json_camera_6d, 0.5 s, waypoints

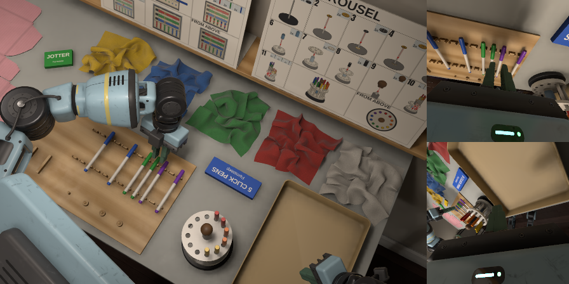R 201 284 962, -39 5 92, 44 89 14, 0. L -140 36 1170, -21 66 73, 84 50 -22, 14. Base. Camera 1163, 0 -42 -91
{"right": {"position": [0.201, 0.284, 0.962], "rotation": [0.812, -0.455, 0.365, 0.436, 0.889, 0.139], "gripper": 0.000}, "left": {"position": [-0.140, 0.036, 1.170], "rotation": [0.508, -0.563, 0.652, 0.836, 0.504, -0.217], "gripper": 0.014}, "base": [0.000, 0.000, 0.000]}

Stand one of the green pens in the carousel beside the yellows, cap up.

{"right": {"position": [0.201, 0.284, 0.962], "rotation": [0.812, -0.455, 0.366, 0.436, 0.889, 0.140], "gripper": 0.000}, "left": {"position": [-0.148, 0.033, 1.213], "rotation": [0.422, -0.480, 0.769, 0.868, 0.458, -0.190], "gripper": 0.014}, "base": [0.000, 0.000, 0.000]}
